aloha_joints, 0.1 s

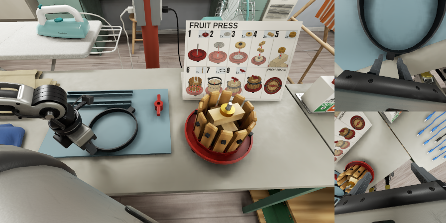R joints 108 35 -104 62 -76 94 -155, 561 -273 301, 0 0 -100, 0 -100 0, 110. L joints 84 100 -125 135 -120 62 35, 208 361 49, 0 -1 -100, -12 -99 1, 39. Torso joints 456. Base. Head 26 52. Camera 108 33 522, 56 27 -78, 43 -90 0
[1.472, 1.748, -2.176, 2.358, -2.091, 1.083, 0.611, 0.35, 1.884, 0.614, -1.807, 1.074, -1.322, 1.646, -2.702, 1.00, 0.456, 0.000, 0.000, 0.000, 0.449, 0.901]

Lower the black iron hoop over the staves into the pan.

[1.440, 1.694, -2.219, 2.315, -2.141, 1.014, 0.656, 0.35, 1.884, 0.614, -1.807, 1.074, -1.322, 1.646, -2.702, 1.00, 0.456, 0.000, 0.000, 0.000, 0.448, 0.901]
